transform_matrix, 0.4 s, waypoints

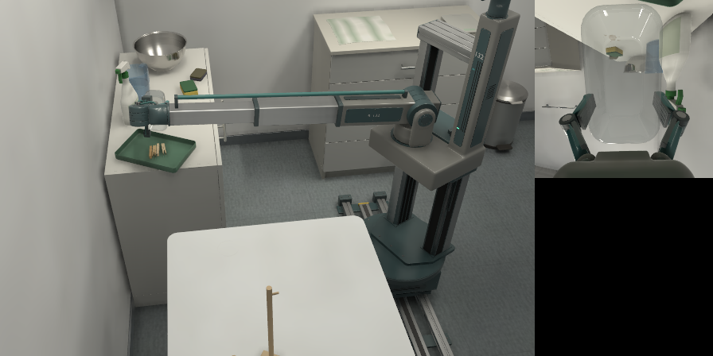R 844 -608 191, -56 -74 -37, 80 -60 0, 89. Base. Camera 1549 1221 1388, -43 -64 -64, -83 56 0
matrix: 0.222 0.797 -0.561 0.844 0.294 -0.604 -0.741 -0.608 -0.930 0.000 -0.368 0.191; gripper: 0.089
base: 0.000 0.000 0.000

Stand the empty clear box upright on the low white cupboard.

matrix: 0.537 0.676 -0.504 0.805 0.492 -0.737 -0.463 -0.632 -0.685 0.001 -0.729 0.189; gripper: 0.084
